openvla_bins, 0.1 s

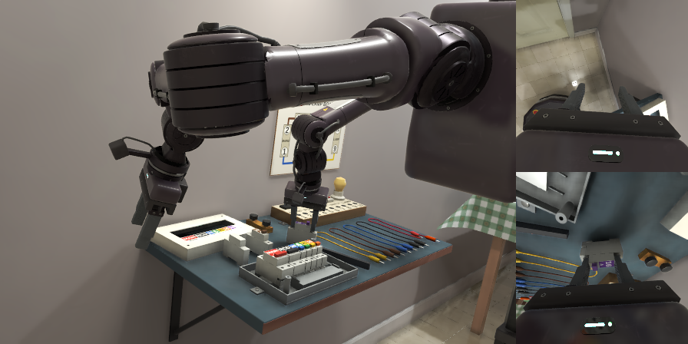R 126 144 1236, -2 84 54, -96 -17 23, 43. L -209 103 800, -42 85 32, -32 -47 82, 63. Base. Camera 458, 12 -97 -22

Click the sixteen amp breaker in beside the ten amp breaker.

128 124 127 128 128 128 70 128 128 128 128 128 128 146 128 128 128
